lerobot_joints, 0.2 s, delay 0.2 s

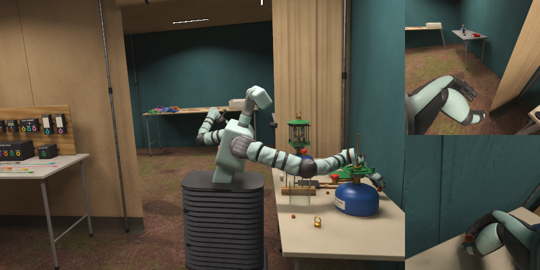R joints 84 32 -51 63 51 -92 139, 777 -153 47, 39 25 -88, 54 -84 0, 13, tips 13 25 104, 18 50 106, 3 51 105. L joints -51 18 105 105 134 -103 71, -2 622 227, 65 -20 -74, -7 -98 20, 30, tips 13 -18 104, 18 -61 105, 3 -60 105. Torso joints 103. Base. Camera 217 -1738 638, -19 97 -18, 98 18 -7
{"right_j1.pos": 83.8, "right_j2.pos": 32.3, "right_j3.pos": -50.5, "right_j4.pos": 62.7, "right_j5.pos": 50.8, "right_j6.pos": -91.9, "right_j7.pos": 139.1, "right_grip.pos": 16, "right_thumb_x.pos": 12.6, "right_thumb_y.pos": 24.9, "right_thumb_z.pos": 104.2, "right_index_x.pos": 17.7, "right_index_y.pos": 49.9, "right_index_z.pos": 105.5, "right_middle_x.pos": 3.2, "right_middle_y.pos": 51.4, "right_middle_z.pos": 104.7, "left_j1.pos": -51.4, "left_j2.pos": 18.5, "left_j3.pos": 104.8, "left_j4.pos": 105.0, "left_j5.pos": 134.1, "left_j6.pos": -102.8, "left_j7.pos": 70.9, "left_grip.pos": 37, "left_thumb_x.pos": 12.8, "left_thumb_y.pos": -17.9, "left_thumb_z.pos": 104.3, "left_index_x.pos": 17.8, "left_index_y.pos": -60.7, "left_index_z.pos": 105.2, "left_middle_x.pos": 3.4, "left_middle_y.pos": -60.5, "left_middle_z.pos": 105.4, "t1.pos": 103.1, "forward.pos": 0.0, "left.pos": 0.0, "turn_left.pos": 0.0}

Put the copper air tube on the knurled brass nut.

{"right_j1.pos": 92.5, "right_j2.pos": 35.9, "right_j3.pos": -44.4, "right_j4.pos": 58.6, "right_j5.pos": 64.8, "right_j6.pos": -98.0, "right_j7.pos": 123.9, "right_grip.pos": 0, "right_thumb_x.pos": 14.1, "right_thumb_y.pos": 36.5, "right_thumb_z.pos": 101.2, "right_index_x.pos": 17.6, "right_index_y.pos": 41.7, "right_index_z.pos": 102.4, "right_middle_x.pos": 3.2, "right_middle_y.pos": 47.5, "right_middle_z.pos": 103.7, "left_j1.pos": -51.4, "left_j2.pos": 18.4, "left_j3.pos": 104.7, "left_j4.pos": 105.0, "left_j5.pos": 134.0, "left_j6.pos": -102.8, "left_j7.pos": 70.9, "left_grip.pos": 38, "left_thumb_x.pos": 12.9, "left_thumb_y.pos": -17.7, "left_thumb_z.pos": 104.3, "left_index_x.pos": 17.7, "left_index_y.pos": -60.2, "left_index_z.pos": 105.2, "left_middle_x.pos": 3.5, "left_middle_y.pos": -61.0, "left_middle_z.pos": 105.4, "t1.pos": 103.6, "forward.pos": 0.0, "left.pos": 0.0, "turn_left.pos": 0.0}
